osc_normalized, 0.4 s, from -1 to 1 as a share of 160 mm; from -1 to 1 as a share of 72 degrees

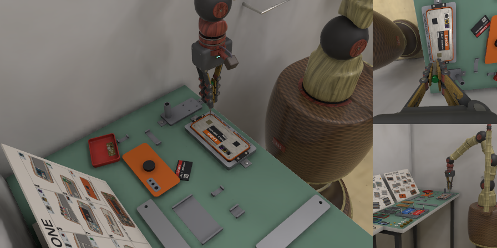R 448 -67 943, 0 0 -100, 100 4 0, 10. Base. Camera 843 512 1567, -33 -61 -72, -86 51 -4

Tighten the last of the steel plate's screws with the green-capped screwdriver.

[0.006, 0.004, -0.001, 0.006, -0.002, -0.691, 1.00, 0.000, 0.000, 0.000]
